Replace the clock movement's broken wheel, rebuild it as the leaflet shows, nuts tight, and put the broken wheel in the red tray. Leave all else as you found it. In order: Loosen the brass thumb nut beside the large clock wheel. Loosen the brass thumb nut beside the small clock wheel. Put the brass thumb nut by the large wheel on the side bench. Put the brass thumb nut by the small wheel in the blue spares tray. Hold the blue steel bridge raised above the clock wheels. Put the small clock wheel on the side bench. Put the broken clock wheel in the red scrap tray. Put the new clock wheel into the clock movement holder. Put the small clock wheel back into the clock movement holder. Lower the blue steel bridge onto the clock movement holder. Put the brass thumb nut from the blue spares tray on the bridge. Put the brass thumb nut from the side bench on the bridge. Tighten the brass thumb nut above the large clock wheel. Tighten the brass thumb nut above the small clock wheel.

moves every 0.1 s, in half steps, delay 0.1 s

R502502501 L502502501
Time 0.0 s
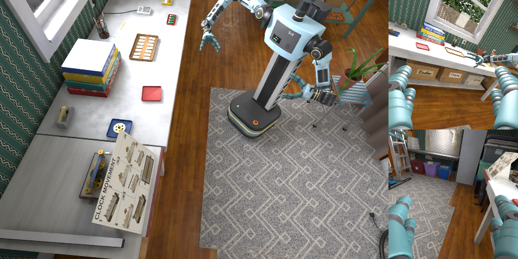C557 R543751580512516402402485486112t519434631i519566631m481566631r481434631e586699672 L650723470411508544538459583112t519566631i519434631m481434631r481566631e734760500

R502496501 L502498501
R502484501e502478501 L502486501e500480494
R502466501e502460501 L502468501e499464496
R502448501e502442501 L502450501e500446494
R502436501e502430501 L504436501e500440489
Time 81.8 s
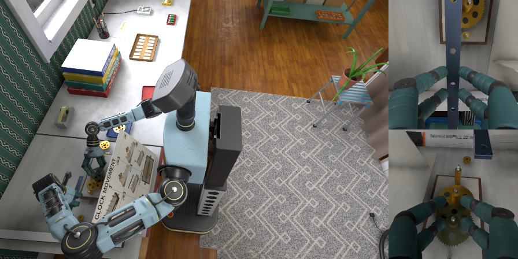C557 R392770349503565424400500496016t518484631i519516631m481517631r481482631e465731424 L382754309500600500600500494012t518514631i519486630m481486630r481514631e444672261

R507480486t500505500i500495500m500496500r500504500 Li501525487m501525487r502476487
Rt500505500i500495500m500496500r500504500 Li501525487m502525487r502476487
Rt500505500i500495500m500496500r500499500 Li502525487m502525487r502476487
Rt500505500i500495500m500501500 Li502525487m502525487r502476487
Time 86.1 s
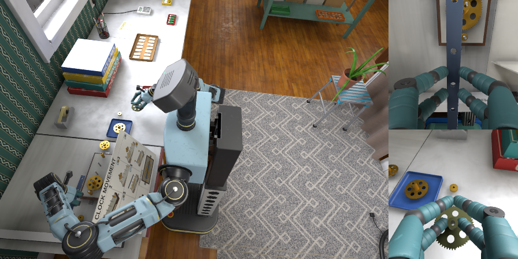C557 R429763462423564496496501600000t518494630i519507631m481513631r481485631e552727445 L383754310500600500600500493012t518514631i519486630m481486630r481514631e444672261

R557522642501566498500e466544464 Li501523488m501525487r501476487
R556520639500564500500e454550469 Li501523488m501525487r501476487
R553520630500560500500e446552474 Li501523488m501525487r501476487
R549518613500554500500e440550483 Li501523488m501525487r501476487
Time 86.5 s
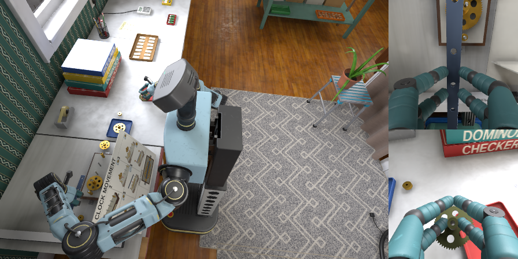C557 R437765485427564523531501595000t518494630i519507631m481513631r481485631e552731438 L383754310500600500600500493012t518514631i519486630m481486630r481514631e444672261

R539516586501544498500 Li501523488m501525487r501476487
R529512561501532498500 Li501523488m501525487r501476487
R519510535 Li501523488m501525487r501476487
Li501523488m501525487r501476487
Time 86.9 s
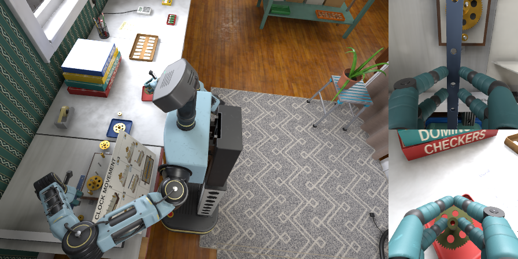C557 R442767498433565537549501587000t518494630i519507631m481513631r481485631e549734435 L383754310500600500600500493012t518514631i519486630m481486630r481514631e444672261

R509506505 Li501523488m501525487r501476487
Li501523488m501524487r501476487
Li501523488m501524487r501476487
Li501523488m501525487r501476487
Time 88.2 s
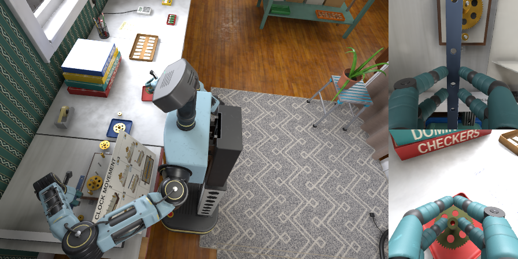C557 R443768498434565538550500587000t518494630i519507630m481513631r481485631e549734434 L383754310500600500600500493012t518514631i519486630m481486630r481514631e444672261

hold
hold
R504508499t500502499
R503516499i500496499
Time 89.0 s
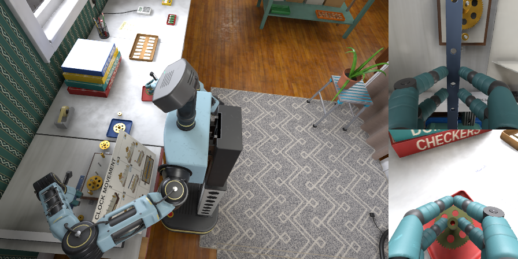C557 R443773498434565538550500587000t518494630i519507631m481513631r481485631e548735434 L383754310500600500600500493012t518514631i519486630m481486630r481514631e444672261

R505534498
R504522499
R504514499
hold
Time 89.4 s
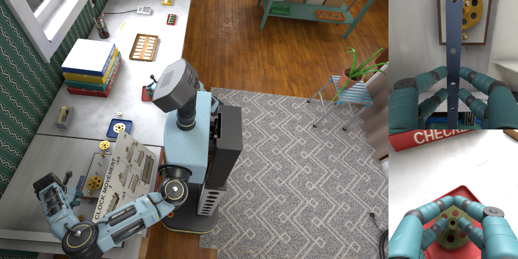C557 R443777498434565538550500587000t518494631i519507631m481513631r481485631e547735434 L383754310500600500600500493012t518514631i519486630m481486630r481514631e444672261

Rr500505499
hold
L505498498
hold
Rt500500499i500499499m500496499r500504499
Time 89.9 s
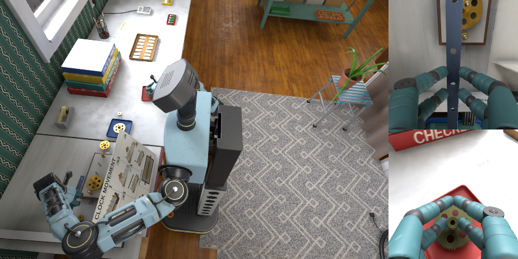C557 R443777498434565538550500587000t518494631i519507631m481513631r481485631e547735434 L383754310500600500600500493012t518514631i519486630m481486630r481514631e444672261

Rt500490501i500509501m500504500r500496500 Lt501484493i501523488m501524488
Rt500480501i500520501m500513500r500488500
R504502499499498502500t500478501i500522501m500516500r500486500
R507496498i500516500
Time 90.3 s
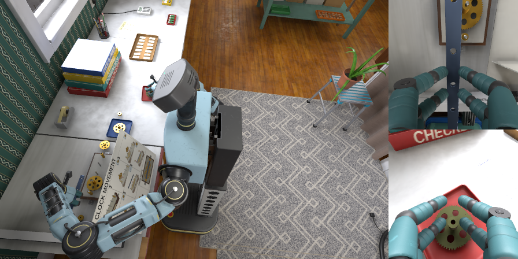C557 R443777498434565538550500587030t518476632i519522632m481523632r481476631e547735434 L383754310500600500600500493012t519514631i519486630m481486630r481514631e444672261

R508490496500496500500i500508499
R509480493500496500500t500499500
R505468485
R499460468499492502500
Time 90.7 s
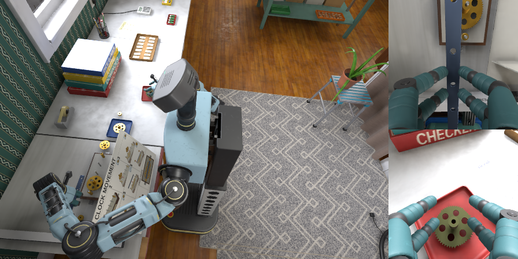C557 R443774497433565537548500588044t518470632i519530631m481530632r481471631e549734434 L383753310500600500600500493012t519514631i519486630m481486630r481514631e444672261

R485458446499486502500
R470464423499476502500 L506500496
R452474402500468500500
R443484388500460500500e455520531
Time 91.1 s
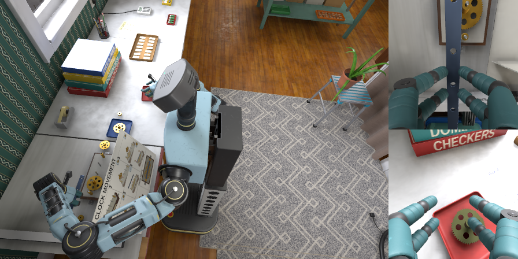C557 R438767486429564530539500592044t518470632i519530631m481530632r481471631e551733434 L383754309500600500600500493012t519514631i519486630m481486630r481514631e444672261

R437488380500456500500e445524535
R434492376499454502500
R435494374499454502500
R437502373497454501500
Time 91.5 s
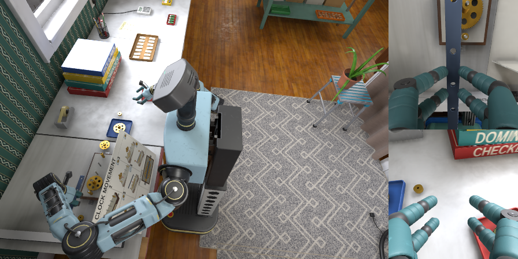C557 R427765466425564512516499599044t518470632i519530631m481530632r481471631e547734437 L383754309500600500600500493012t519514631i519486630m481486630r481514631e444672261

R438506371499454502500
R440510372499452502500
R440512372499452502500e395534537
R444514378498456499500
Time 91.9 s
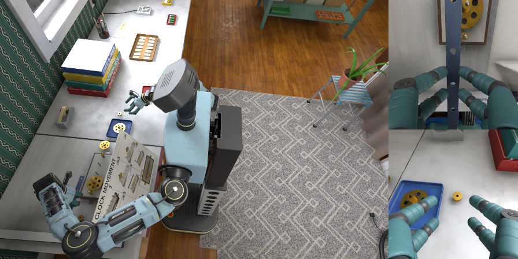C557 R414766443424564490487499599044t518470632i519530631m481530632r481471631e540736443 L382754309500600500600500493012t519514631i519486630m481486630r481514631e444672261

R449514388498460499500 Lt499485493i501523488m501524488r501475486
R458510409498466499500
R473508433499474502500
R485506459499484502500
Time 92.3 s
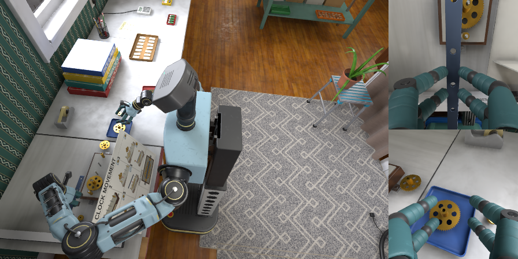C557 R408768429427564478471500596044t518470632i519530631m481530632r481471631e530739446 L382754309500600500600500493012t518514631i519486630m481486631r481514630e444672261

hold
hold
hold
hold
hold
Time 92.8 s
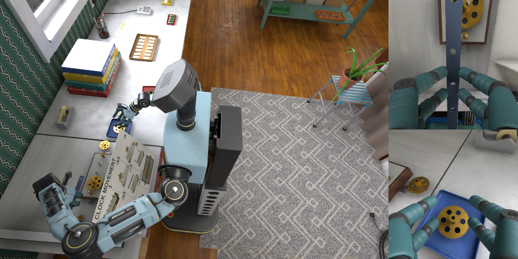C557 R406768426427564475467499595044t518470632i519530631m481530632r481471631e528739446 L382754309500600500600500493012t518514631i519486630m481486631r481514630e444672261

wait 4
R498518499t500506500i500495500m500494500r500505500
R493532495
R489544494t500506500i500495500m500494500r500505500
R488546493500500500500t500506500i500495500m500494500r500505500
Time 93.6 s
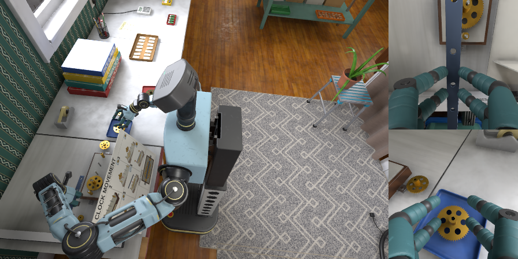C557 R405772426427564475467500595034t518476632i519526631m481525632r481475631e527740446 L382753309500600500600500493012t518514631i519486630m481486631r481514630e444672261

R491538495t500506500i500495500m500494500r500505500
R494528498t500506500i500495500m500494500r500505500
Rt500506500i500495500m500494500r500505500
Rt500506500i500495500m500494500r500505500
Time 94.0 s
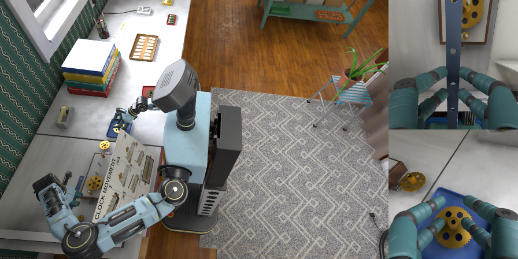C557 R403777425427564475467500594021t518483632i519520631m481518632r481481631e525741445 L382754309500600500600500493012t518514631i519486630m481486631r481514630e444672261

Rt500506500i500495500m500494500r500505500
Rt500506500i500495500m500494500r500505500
Rt500506499i500495500m500494499r500505500
Rt500506499i500495500m500499499r500501499
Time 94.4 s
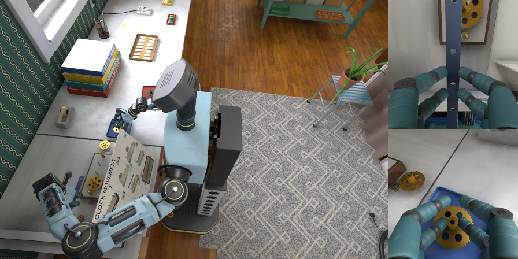C557 R403777425427564475467500594007t518491631i519514631m481513632r481485632e525741445 L382753309500600500600500493012t518514631i519486630m481486631r481514630e444672261

Rt500505500i500495500r500500499
Ri500495500
Ri500495500
Ri500495500
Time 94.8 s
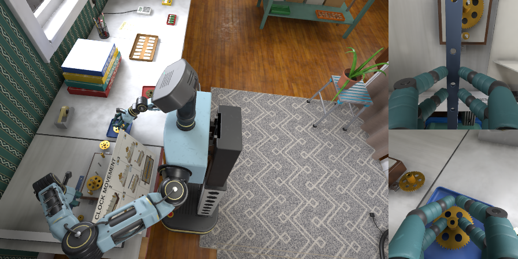C557 R403777425427564475467500594000t518495632i519510631m481514631r481484631e525741445 L382754309500600500600500493012t518514631i519486630m481486631r481514630e444672261

Ri500494500
Rt500507497i500492496m500491497r500508497
Rt500505498i500496497m500494498r500505498
Rt500505498i500496497m500494498r500505499
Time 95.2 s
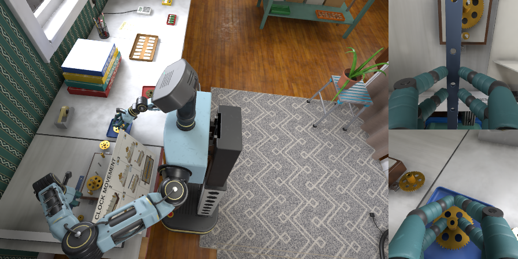C557 R403777425427564475467500594000t518496631i519508631m481513631r481485631e525741445 L382754309500600500600500493012t518514631i519486630m481486631r481514630e444672261

Rr500505499
R504496499
R504486499
R505470498500498500500i500494498e456508497
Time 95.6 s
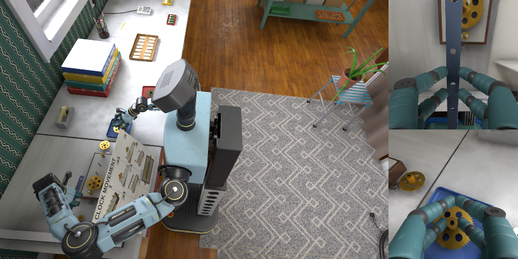C557 R403776425427564475467500594000t518496631i519509631m481513631r481485631e525741445 L382754309500600500600500493012t518514631i519486630m481486631r481514630e444672261

R505454493500496500500i500495498
R502438475500486500500t500503498
R498430457500476500500
R493430432500460500500
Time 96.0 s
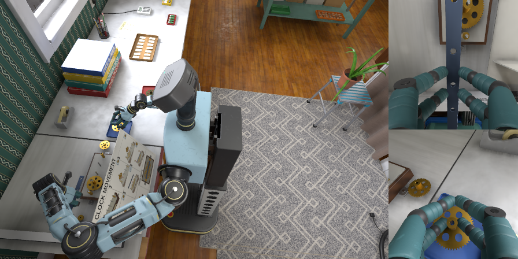C557 R402767422429564471462499592000t518496631i519509631m481513631r481485631e523740447 L382753309500600500600500493012t518514631i519486630m481486631r481514630e444672261

R488434409498448499500e387496525
R486442391498440499500e370498513
R484448379497436501500i500496498e361498497
R485458371499438502500t500503499e356498480
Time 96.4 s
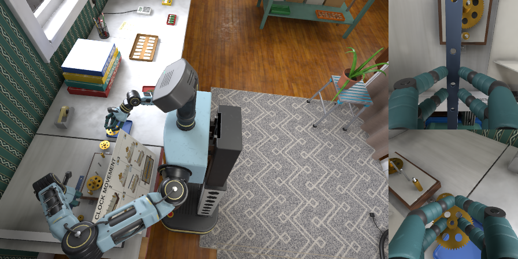C557 R400757405441564451436500577000t518496631i519509631m481513631r481485631e510739451 L382754309500600500600500493012t518514631i519486630m481486631r481514630e444672261

R484470367499442502500e356496463
R483482364500446500500e360496445
R482490362500450500500e365492432
R481496359498452499500e369486421
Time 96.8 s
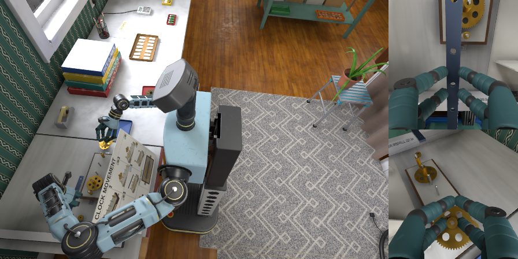C557 R396753383459564435415500553000t518496631i519509631m481513631r481485631e493739446 L382753309500600500600500493012t518514631i519486630m481486631r481514630e444672261

R482498360499454502500t500502498e372478412
R483500364499454502500i500496498e380470408
R485502371499458502500t500502499e387464406
R488506392500464500500e401460414
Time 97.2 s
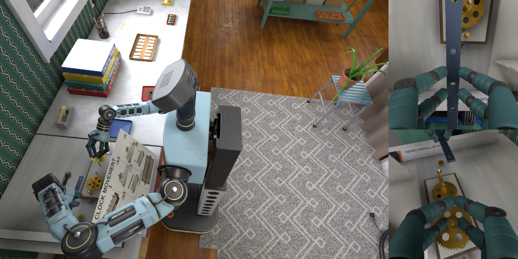C557 R393753360477564427405500530000t518496630i519509631m481513631r481485631e477737434 L382753309500600500600500494012t518514631i519486630m481486631r481514630e444672261

R494512417500472500500
R497512448
R501512473499490502500
R503508491
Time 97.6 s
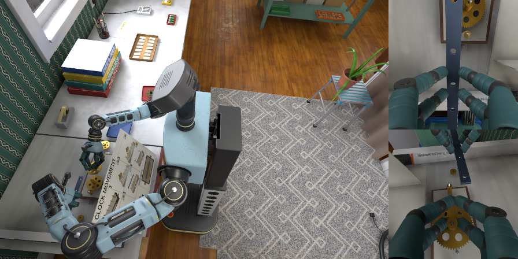C557 R391755349487564424402500517000t518496631i519509631m481513631r481485631e470735427 L382754309500600500600500494012t518514631i519486630m481486631r481514630e444672261

hold
L513500505
R504502501
hold
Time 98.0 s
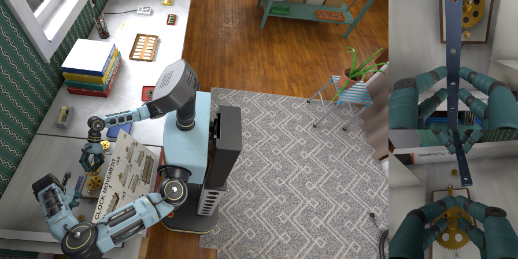C557 R391756348487564424401500517000t518496631i519509631m481513631r481485631e470735426 L382753309500600500600500494012t518514631i519486630m481486631r481514630e444672261

Rt500502499
hold
Ri500497498
hold
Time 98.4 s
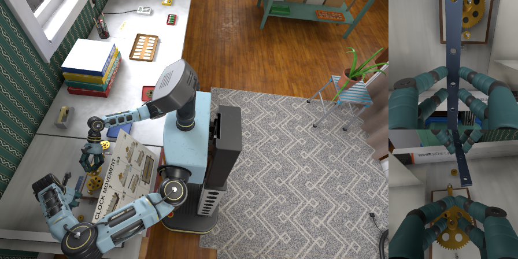C557 R391756348487564424401500517000t518496631i519509630m481513631r481485631e470735426 L382753309500600500600500494012t518514631i519486630m481486631r481514630e444672261

R503500503
R503504503i500497499
R503508503
R503514503
R503520503
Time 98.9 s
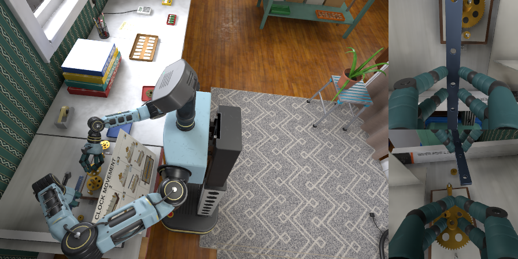C557 R391757348487564424401500517000t518496631i519509630m481513631r481485631e470735426 L382754309500600500600500494012t518514631i519486630m481486631r481514630e444672261

R504526501
R506532502
R506536502i500496499
R508540503
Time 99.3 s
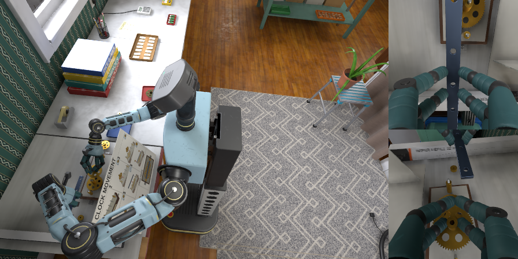C557 R391762348487564424401500516000t518496631i519509630m481513631r481485631e471735426 L382753309500600500600500494012t518514631i519486630m481486631r481514630e444672261

R508540503
R508536503
R506528502 L513500505
R506518502 Lt501485494i499523489
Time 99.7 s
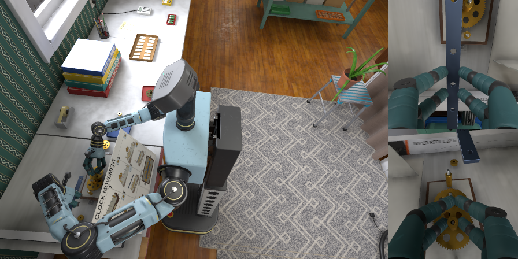C557 R391769348487564424401500517000t518496631i519509631m481513631r481485631e472736425 L382754309500600500600500494012t518514631i519486630m481486631r481514630e444672261

hold
hold
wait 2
Rt500500499i500498499m500495498r500503499
Rt500491501i500506500m500502499r500497500
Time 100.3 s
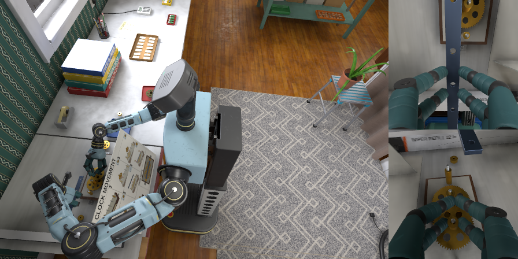C557 R391771348487564424401501517000t518496631i519509631m481513631r481486631e472736425 L382754309500600500600500494012t519514631i519485630m481486631r481514630e444672261

R504492499499498502500t500479501i500517501m500512500r500489500
R504490499499496502500t500475501i500522501m500515500r500486500
R506482502i500517500m500513500r500488500
R506474506i500509500
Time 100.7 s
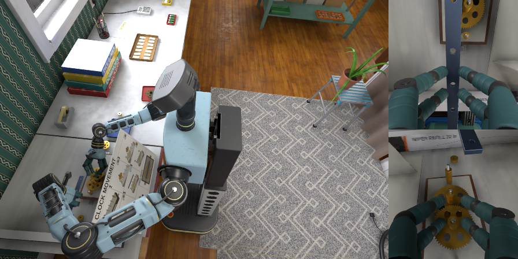C557 R391770348488564424401501516040t518471632i519528632m481526631r481474631e472736425 L382754309500600500600500493012t519514631i519485630m481486631r481514630e444672261

R507462522499506502500t500498500e481486493
R507450539499516502500
R509446565497532503500i500500499
R508450590495546502500i500499500
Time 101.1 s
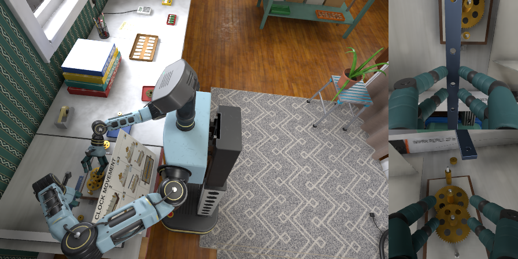C557 R391765352485564425402501521045t518469632i519531631m481529631r481471631e475737429 L382754309500600500600500493012t519514631i519485630m481486631r481514630e444672261

R507468615494558504500t500501500e555516549
R508490632494566504500i500499500e569520546
R509516639494568504500e576520536
R509534639494568504500e576516525
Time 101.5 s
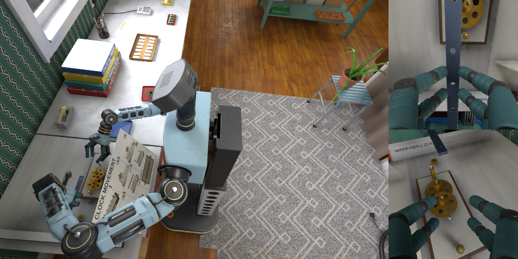C557 R392760370460561432414500550044t518470632i519530631m481529631r481470631e490741439 L382754309500600500600500493012t519514631i519485630m481486631r481514630e444672261

R509546629494562504500e565512513
R510550614496556505500e551510501
R509544588499542504500e528508493
R507534562499530504500
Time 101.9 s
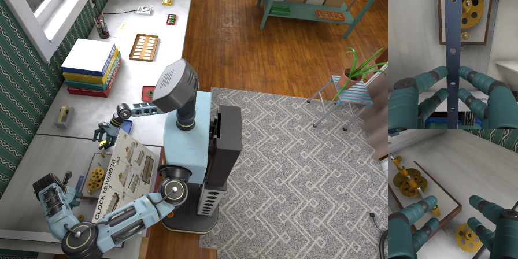C557 R392766391438558447435500576043t518470632i519529631m481529631r481470631e505743442 L382754309500600500600500493012t519514631i519485630m481486631r481514630e444672261

R506520536499518502500
R505512517
hold
hold
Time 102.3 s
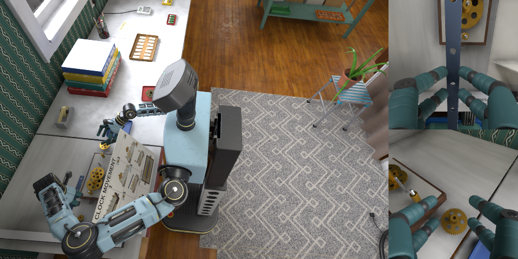C557 R392769397433557453443500582043t518470632i519529631m481529631r481470631e509744442 L382754309500600500600500493012t519514631i519485630m481486631r481514630e444672261

hold
R499516497t500506499i500495500m500495500r500505500
R492530493
R485542488t500506500i500495500m500495500r500505500
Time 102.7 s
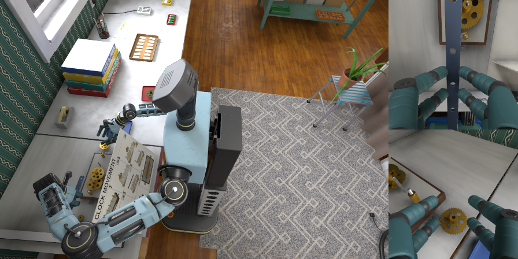C557 R391771397432557454443500582036t518474631i519526631m481526631r481473631e508744441 L383754309500600500600500493012t519514631i519485630m481486631r481514630e444672261

R485544488t500505500i500495500m500495500r500505500
R489536490t500505500i500495500m500495500r500505500
R494526494t500505500i500495500m500495500r500505500
Rt500505500i500495500m500495500r500505500
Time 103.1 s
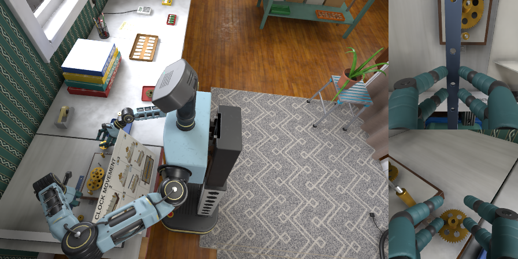C557 R388777395432557454443500582024t518481631i519521631m481521631r481479631e505745439 L382754309500600500600500493012t519514631i519485630m481486631r481514630e444672261

R503508499t500505500i500495500m500495500r500505500
Rt500505500i500495500m500495500r500505500
Rt500505500i500495500m500495500r500505500
Rt500505500i500495500m500495500r500505500
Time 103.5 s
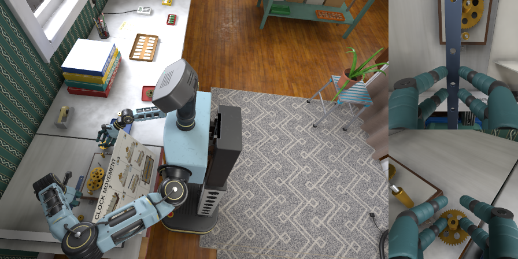C557 R388778395432557454443500582012t518487631i519515631m481515631r481485631e505745439 L382754309500600500600500493012t519514631i519485630m481486631r481514630e444672261

Rt500505500i500495500m500495500r500505500
Rt500505500i500495500m500500499r500499500
Rt500505500i500495500m500500499r500499500
Rt500505500i500495500
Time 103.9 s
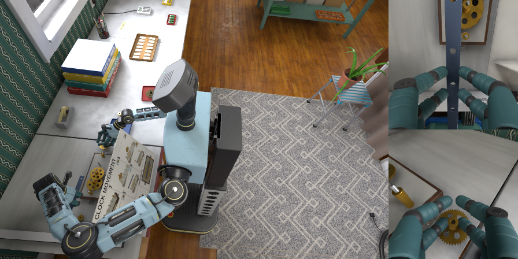C557 R388778395432557454444500583000t518493631i519510631m481515631r481485632e505745439 L382754309500600500600500493012t519514631i519485630m481486631r481514630e444672261

Rt500503500i500495500
Rt500502499i500496498m500496499r500506498
Rt500503498i500495497m500494498r500507497
Rm500495499r500506498
Ri500496498
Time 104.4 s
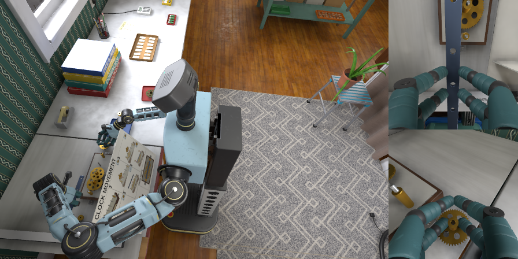C557 R388778395432557454443500583000t518495631i519508631m481514631r481486631e505745439 L382754309500600500600500493012t519514631i519485630m481486631r481514630e444672261

Rt500502499
hold
R504500499
hold
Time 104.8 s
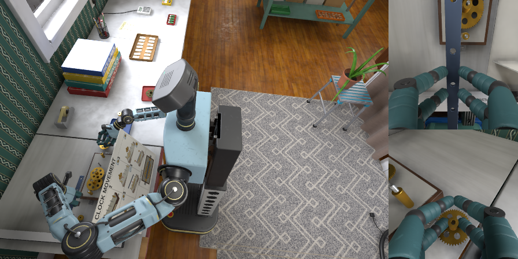C557 R388778395432557454444500583000t518495631i519508631m481514631r481486631e505745439 L382754309500600500600500493012t519514631i519485630m481486631r481514630e444672261

hold
R504492501m500496498
R506484502
R506466500
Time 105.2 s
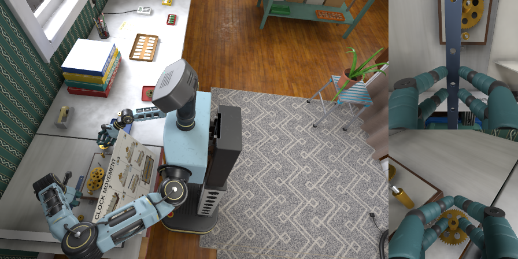C557 R388777395432557454444500583000t518495631i519508631m481514631r481486631e505745439 L382754309500600500600500493012t519514631i519485630m481486631r481514630e444672261

R506450496500496500500
R505428487500490500500e445492499
R506412477500480500500e433488503
R507408458500470500500
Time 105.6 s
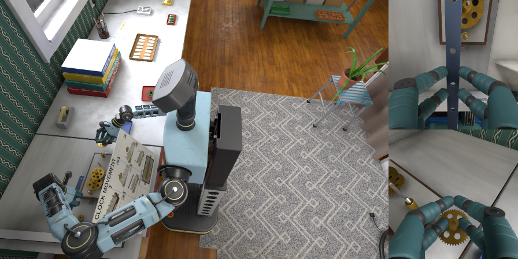C557 R388767393435558451440500580000t518495631i519508631m481514631r481486631e503744441 L382754309500600500600500493012t519514631i519485630m481486631r481514630e444672261

R510412438500460500500
R511428417500452500500
R514446401500446500500t500502499i500497499
R516470391500446500500e396478458
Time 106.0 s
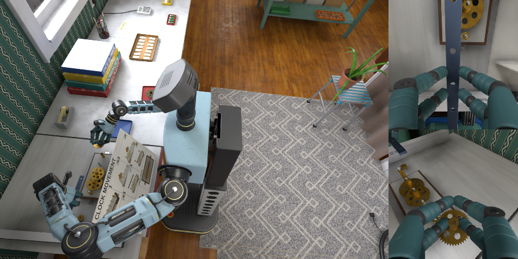C557 R389754381448558437423500563000t518495631i519508631m481514631r481486631e492741442 L382754309500600500600500493012t519514631i519485630m481486631r481514630e444672261

R515490388500450500500
R514504401500458500500i500497498
R513512424499468502500
R511514453500480500500
